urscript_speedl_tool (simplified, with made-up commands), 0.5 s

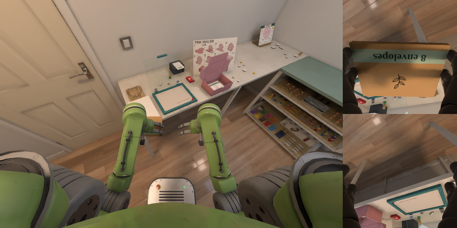R 132 581 285, 0 97 26, -100 0 0, 126, tips 19 -85 140, 18 85 140, -18 85 140, -18 -85 140. L -128 579 289, 0 96 27, -100 0 0, 126, tips 18 79 143, 18 -80 142, -18 -80 142, -18 79 143. Base. Head 0 56. Camera 731, 0 82 57, 100 0 0

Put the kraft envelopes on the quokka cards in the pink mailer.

right: speedl(in_tool([0.000, 0.000, 0.000, 0.00, 0.00, 0.00]), a=5)
right: rq_move(0)
right: set_thumb([0.000, 0.000, 0.000])
right: set_index([0.000, 0.000, 0.000])
right: set_middle([0.000, 0.000, 0.000])
right: set_ring([0.000, 0.000, 0.000])
left: speedl(in_tool([0.000, 0.000, 0.000, 0.00, 0.00, 0.00]), a=5)
left: rq_move(0)
left: set_thumb([0.000, 0.000, 0.000])
left: set_index([0.000, 0.000, 0.000])
left: set_middle([0.000, 0.000, 0.000])
left: set_ring([0.000, 0.000, 0.000])
set_base([0.101, -0.297, 0.209])
set_head([0.00, 0.00])
